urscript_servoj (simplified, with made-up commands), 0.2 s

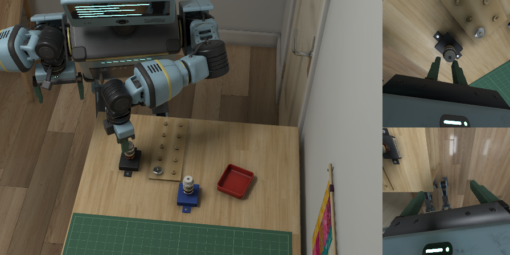R joints 161 49 -83 118 -53 106 -104, 380 -208 175, 0 0 -100, 0 -100 0, 110. L joints 153 3 -99 76 -62 91 -2, 518 -39 93, -1 1 -100, 95 30 0, 28. Torso joints 255. Base. Camera 1732 -5 1560, -65 9 -76, 13 99 1
right: servoj([2.8024, 0.8536, -1.4552, 2.0657, -0.9325, 1.8544, -1.8112])
right: rq_move(0)
left: servoj([2.6652, 0.0561, -1.7223, 1.3203, -1.0897, 1.5803, -0.0339])
left: rq_move(189)
set_torso([0.255])
set_base([0.000, 0.000, 0.0000])

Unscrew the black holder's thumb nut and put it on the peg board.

right: servoj([2.8038, 0.8570, -1.4536, 2.0693, -0.9306, 1.8543, -1.8102])
left: servoj([2.6799, 0.1626, -1.7174, 1.4556, -1.0913, 1.5748, -0.0045])
left: rq_move(193)
set_base([0.000, 0.000, 0.0001])
